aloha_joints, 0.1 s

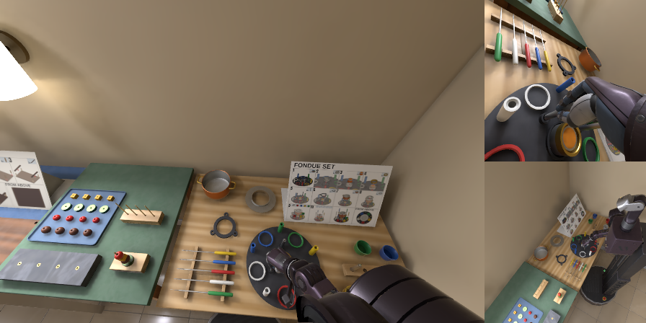R joints -36 18 -2 111 28 -37 -24, 251 -181 84, 3 -1 -100, 91 41 3, 0, tips 11 32 103, 19 39 104, 4 49 106, -9 36 47, -18 35 43. Torso joints 903. Base. Head -17 47. Camera 125 -26 824, 65 -20 -73, -29 -96 0
[-0.626, 0.321, -0.038, 1.937, 0.486, -0.643, -0.421, 0.00, 0.011, 0.032, 0.103, 0.019, 0.039, 0.104, 0.004, 0.049, 0.106, -0.009, 0.036, 0.047, -0.018, 0.035, 0.043, 0.903, 0.000, 0.000, 0.000, -0.299, 0.821]

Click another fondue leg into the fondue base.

[-0.622, 0.315, -0.050, 1.897, 0.482, -0.597, -0.436, 0.00, 0.012, 0.046, 0.098, 0.018, 0.036, 0.103, 0.004, 0.034, 0.098, -0.009, 0.036, 0.047, -0.018, 0.035, 0.043, 0.903, 0.000, 0.000, 0.000, -0.299, 0.822]
